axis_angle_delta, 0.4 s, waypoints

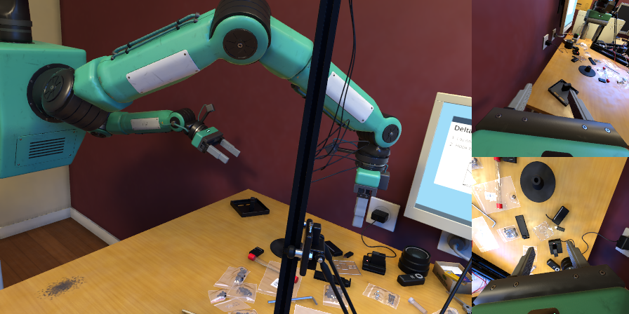R 472 -764 134, 0 1 -100, 94 34 0, 64. L 552 -298 133, 22 -89 -41, -97 -24 0, 74. Camera -332 -1020 509, 74 59 -31, 64 -76 9

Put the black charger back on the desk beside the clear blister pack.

right position: -0.3 0.4 0.3; rotation: 0.15 0.96 -0.24 0.5
left position: 0.0 -0.1 0.0; rotation: -0.95 -0.22 -0.23 0.7
